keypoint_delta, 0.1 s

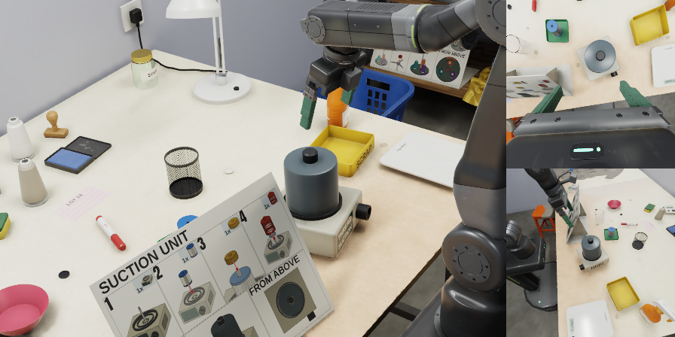R 75 807 1390, -20 96 17, 69 2 72, 110. Camera 1157, -4 56 83, 100 8 0

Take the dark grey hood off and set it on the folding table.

R503501503499502507498496508
